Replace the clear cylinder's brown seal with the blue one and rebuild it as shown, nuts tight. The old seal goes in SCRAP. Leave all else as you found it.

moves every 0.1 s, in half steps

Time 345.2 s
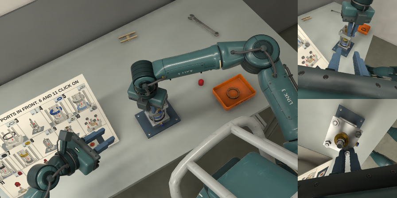C561 R479720358500600500588500452012e554659364 L450699330559547566575501433030e405682220

R500498500498610501500
R500498500500572500500
hold
R500498500500504500500
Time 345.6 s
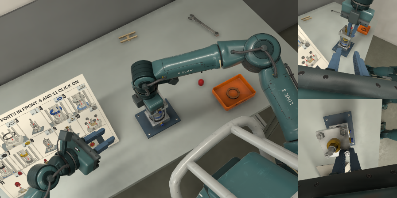C561 R479720358500600500552500415012e554657363 L450699330559547566575501433030e405682220

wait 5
R500496500
hold
hold
R500496500500500500514
R500496500500500500506
R500498500
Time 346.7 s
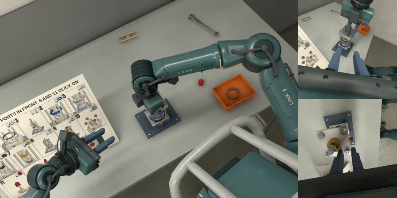C561 R479719358500600500552500415019e554657363 L450699330559547566575501433030e405682220

hold
R500494500500474500500
R500480500500428500500
R500478500500394500500e500500500
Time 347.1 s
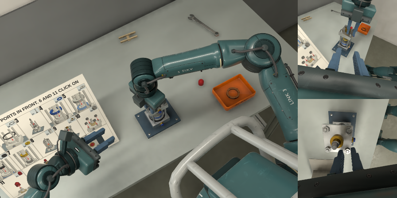C561 R479717358500600500570500429018e554657363 L450699330559547566575501433030e405682220

R500488500502384499500
R499496498502384499500
R499500498502386499500
R500502500500384500500
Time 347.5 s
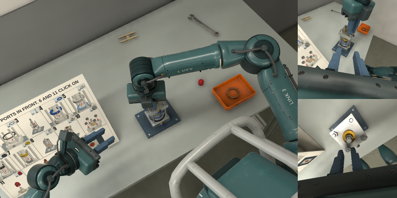C561 R479716358500600500599500514018e554659364 L450699330559547566575501433030e405682220

R501500502500386500500
R501500502500386500500
R500500500502384499500
R500500500502384499500
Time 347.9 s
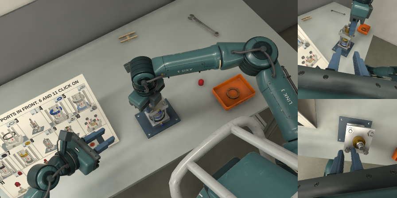C561 R479716358500600500557500582018e554663365 L450699330559547566575501433030e405682220

R500500500500384500500
R500500500500384500500
R500500500501386502500
R499502498501384502500
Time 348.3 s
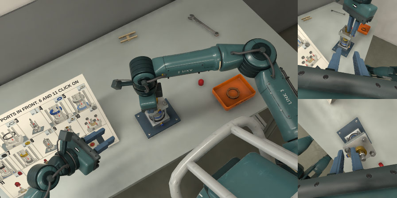C561 R479716358500600500478500597018e554666366 L450699330559547566575501433030e405682220

R500500500502384499500
R500500500502384499500
R500500500502386499500
R500508500500384500500
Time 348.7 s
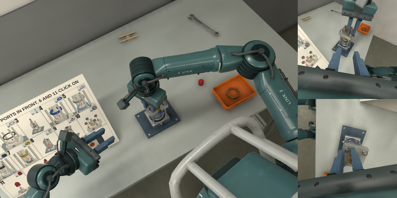C561 R479716358500600500413500549018e553668366 L450699330559547566575501433030e405682220

R500520500500382500500e499512503
R500524500500404500500
R500514500502452499500
R500504500500486500500
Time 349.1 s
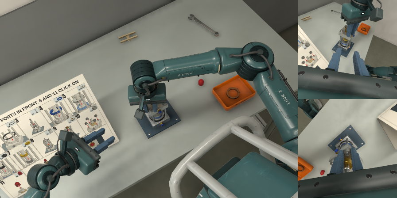C561 R479719358500600500400500498018e553671367 L450699330559547566575501433030e405682220

hold
hold
hold
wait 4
R500502500500500500482
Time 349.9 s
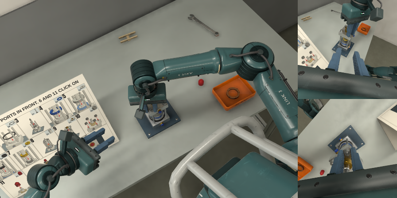C561 R479719358500600500400500497018e553671367 L450699330559547566575501433030e405682220

hold
hold
hold
R500500500500526500500
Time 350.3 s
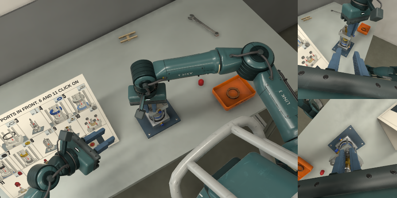C561 R479720358500600500400500497012e553671367 L450699330559547566575501433030e405682220

R500500500500570500500
R500500500500604500500
R500500500500614500500
R500500500500616500500
